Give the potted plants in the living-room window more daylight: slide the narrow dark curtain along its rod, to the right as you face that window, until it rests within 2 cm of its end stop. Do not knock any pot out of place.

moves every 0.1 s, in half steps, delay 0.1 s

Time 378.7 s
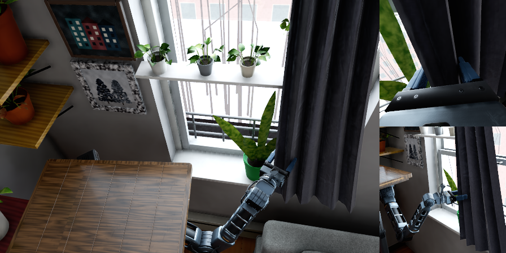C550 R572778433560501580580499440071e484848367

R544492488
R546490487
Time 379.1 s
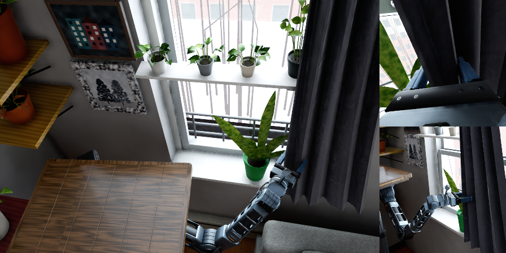C550 R582778431560501580580499440071e487843368

R545490486
R552490485503500502500
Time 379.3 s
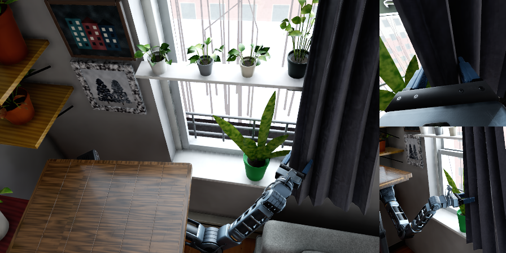C550 R588778429560501580580499440071e489839369

R557488484
R568488481
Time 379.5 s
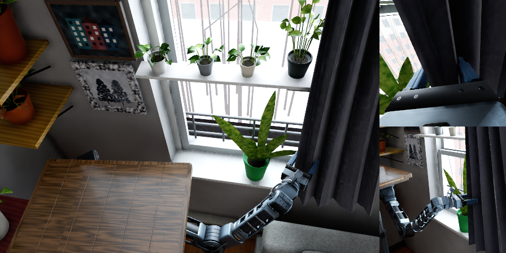C550 R592778428560501580580498440071e490837369

R576488479
R579488478
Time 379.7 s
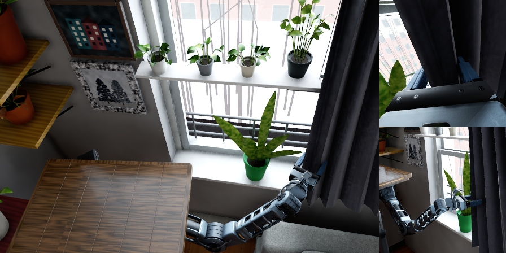C550 R600778427560501580580498440071e493832370

R575488478
R564486481504502505500
